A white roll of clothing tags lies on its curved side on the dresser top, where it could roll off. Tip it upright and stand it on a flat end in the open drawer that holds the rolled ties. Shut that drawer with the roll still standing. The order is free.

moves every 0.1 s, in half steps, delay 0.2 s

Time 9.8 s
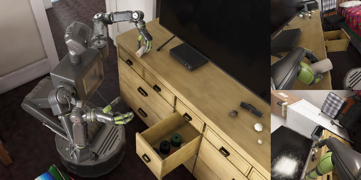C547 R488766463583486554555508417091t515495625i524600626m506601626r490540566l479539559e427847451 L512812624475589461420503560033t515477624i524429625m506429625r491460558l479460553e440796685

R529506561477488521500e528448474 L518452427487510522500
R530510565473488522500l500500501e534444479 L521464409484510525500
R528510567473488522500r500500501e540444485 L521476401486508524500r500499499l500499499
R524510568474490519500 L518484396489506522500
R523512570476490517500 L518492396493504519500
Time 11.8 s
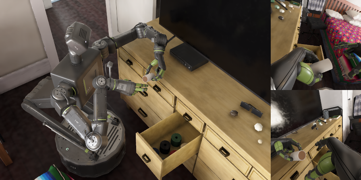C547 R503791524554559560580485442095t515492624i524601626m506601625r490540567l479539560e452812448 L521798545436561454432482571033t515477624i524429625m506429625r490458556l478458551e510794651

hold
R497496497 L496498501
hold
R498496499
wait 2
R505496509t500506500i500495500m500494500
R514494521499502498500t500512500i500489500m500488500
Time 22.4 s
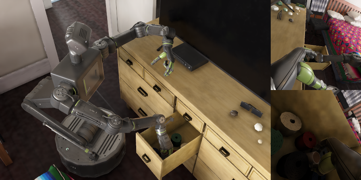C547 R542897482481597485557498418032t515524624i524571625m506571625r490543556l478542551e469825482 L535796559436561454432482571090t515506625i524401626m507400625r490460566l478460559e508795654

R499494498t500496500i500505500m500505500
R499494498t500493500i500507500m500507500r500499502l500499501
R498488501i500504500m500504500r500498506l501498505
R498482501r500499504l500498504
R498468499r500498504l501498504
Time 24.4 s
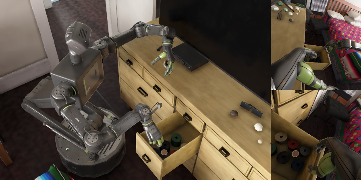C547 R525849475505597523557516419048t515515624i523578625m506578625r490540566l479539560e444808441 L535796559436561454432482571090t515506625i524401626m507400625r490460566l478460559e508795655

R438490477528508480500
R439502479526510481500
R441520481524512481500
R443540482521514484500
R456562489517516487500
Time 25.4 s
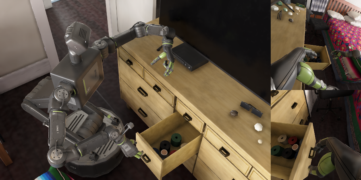C547 R503867469538578550547530417048t515515624i523578625m506578625r490540566l479539560e405819430 L535796559436561454432482571090t515506625i524401626m507400625r490460566l478460559e508795655

R503510503
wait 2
R499498498
R500498500
R507498504
R513498511
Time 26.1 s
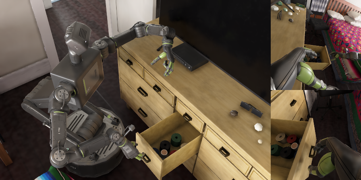C547 R504870469538578549547530417048t515515624i523578625m506578625r490540566l479539560e407821431 L535796559436561454432482571090t515506625i524401626m507400625r490460566l478460559e508795654

R521498515
R523498517
R523498517
R523498517
R536498528501498498500
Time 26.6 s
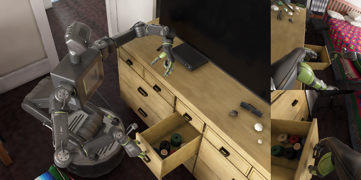C547 R509870473538578549547530417048t515515624i523578625m506578625r490540566l479539560e413824433 L535796559436561454432482571090t515506625i524401626m507400625r490460566l478460559e508795654

R552498540i502501500
R565498551501498498500
R573498557501496496500i503502501
R573498557501496496500t501500501
R573498557503496495500i503502501
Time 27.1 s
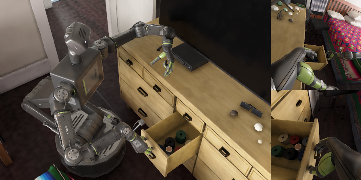C547 R521870481538578550547530417048t515515624i522578625m506578625r490540566l479539560e428828439 L535796559436561454432482571090t515506625i524401626m507400625r490460566l478460559e508795655

R576498558502496493500
R576498558502496493500
R574498559503496495500
R574498559503496495500t500500499i503501500
R574498559500496494500
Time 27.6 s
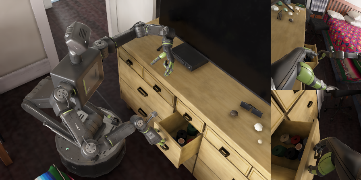C547 R541871496540576552549529418048t515515625i523578625m506578625r490540566l479539560e446831452 L535796559436561454432482571090t515506625i524401626m507400625r490460566l478460559e508795654

R573496557500496494500
R568496554503496495500
R563494549503496495500
R551494542
R540494535
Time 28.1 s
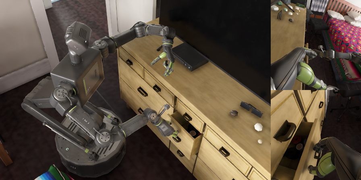C547 R560871510541574553552529420049t515515624i524579625m506578625r490540566l479539560e461829469 L535796559436561454432482571090t515506625i524401626m507400625r490460566l478460559e508795654

R530494525
R519494518
R514494513i501499500
R512494513
R510494514i501498500
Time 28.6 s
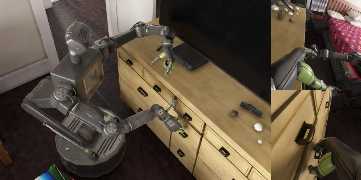C547 R568871515541574553552529420049t515515624i524579625m506578625r490540566l479539560e466828477 L535796559436561454432482571090t515506625i524401626m507400625r490460566l478460559e508795654

R509494512
R509494512i501498501
R508494514i502499501
R509494516
R510496516
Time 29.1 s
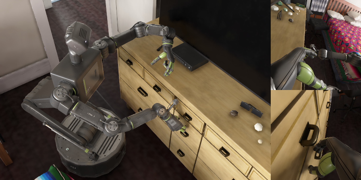C547 R570871516542574553551529419048t515515624i522577625m506578625r490540566l479539560e467827479 L535796559436561454432482571090t515506625i524401626m507400625r490460566l478460559e508795654

R509496518i504501500
R508494521i505503500
Ri505503501
R507494519503492495500i505503501
Ri506503501
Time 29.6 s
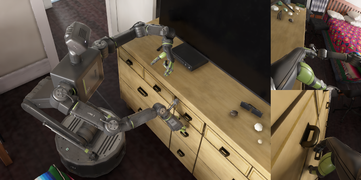C547 R570871516542575552550529418047t515515624i522576625m506578625r490540566l479539560e468826480 L535796559436561454432482571090t515506625i524401626m507400625r490460566l478460559e508795654

Ri506504501
R507494519503494497500t500494500i508510501m500506500
R502494514t500482500i509524499m500518500
R493494506t500480500i510529498m500520500
R479492491i510530497
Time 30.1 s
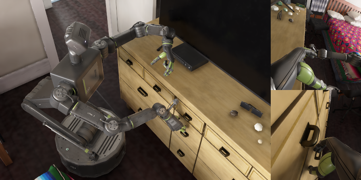C547 R570871516542574552551528419052t515512624i522578625m506581625r490540566l479539560e468827479 L534796559436561454432482571090t515506625i524401626m507400625r490460566l478460559e508795655

R464490474i508524494
R445486457i498504499
R435478451i493493502
R441472458i493489504
R452472467i495492502
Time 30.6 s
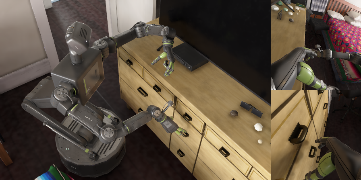C547 R559868509542573553553528420094t515494624i528608623m506599625r490540566l479539560e459829465 L535796558436561454432482571090t515506625i524401626m507400625r490460566l478460559e508795654

R468480480i498496501
R482486488
R492492494
hold
R498498501
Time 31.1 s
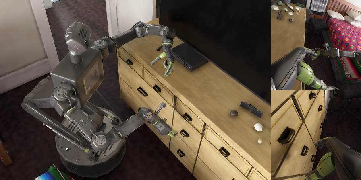C547 R551863504542573554553528420090t515494624i524600625m506599625r490540566l479539560e453827457 L535796559436561454432482571090t515506625i524401626m507400625r490460566l478460559e508795654

hold
hold
hold
hold
hold
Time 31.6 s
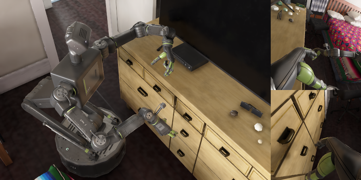C547 R551863504542573554553528420090t515494624i524599625m506599625r490540566l479539560e453827457 L535796559436561454432482571090t515506625i524401626m507400625r490460566l478460559e508795654

hold
hold
hold
hold
hold
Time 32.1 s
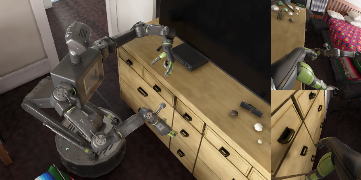C547 R551863504542573554553528420090t515494624i524599625m506599625r490540566l479539560e453827457 L535796559436561454432482571090t515506625i524401626m507400625r490460566l478460559e508795654

done
